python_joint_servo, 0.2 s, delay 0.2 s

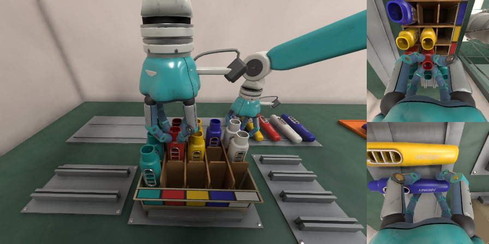R joints 76 35 -95 68 93 -63 -86, 534 -195 21, 0 1 -100, -69 72 1, 43, tips 0 -28 123, 29 0 123, 0 28 123, -29 0 123. L joints 116 23 -112 108 -72 48 -42, 350 17 158, 1 -1 -100, -73 -69 0, 16, tips 0 16 123, 16 0 123, 0 -14 122, -13 0 122. Torso joints 447. Base. Head 0 34. Camera 166 0 305, 83 0 -56, 0 -100 0
right.servo_j([1.331, 0.615, -1.656, 1.182, 1.615, -1.091, -1.507])
right.gripper.move(0.043)
right.move_thumb(0.000, -0.028, 0.123)
right.move_index(0.029, 0.000, 0.123)
right.move_middle(0.000, 0.028, 0.123)
right.move_ring(-0.029, 0.000, 0.123)
left.servo_j([2.031, 0.406, -1.957, 1.882, -1.262, 0.836, -0.738])
left.gripper.move(0.016)
left.move_thumb(0.000, 0.016, 0.123)
left.move_index(0.016, 0.000, 0.123)
left.move_middle(0.000, -0.014, 0.122)
left.move_ring(-0.013, 0.000, 0.122)
torso.move(0.447)
base.move(0.000, 0.000, 0.000)
head.move(0.001, 0.590)

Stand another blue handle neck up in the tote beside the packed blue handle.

right.servo_j([1.331, 0.615, -1.657, 1.181, 1.614, -1.091, -1.506])
right.gripper.move(0.037)
right.move_thumb(0.000, -0.025, 0.122)
right.move_index(0.023, 0.000, 0.122)
right.move_middle(0.000, 0.022, 0.121)
right.move_ring(-0.022, 0.000, 0.122)
left.servo_j([2.019, 0.393, -1.969, 1.877, -1.281, 0.822, -0.726])
left.gripper.move(0.002)
left.move_thumb(0.000, 0.003, 0.117)
left.move_index(-0.004, 0.001, 0.112)
left.move_middle(-0.002, 0.006, 0.111)
left.move_ring(0.002, 0.001, 0.114)
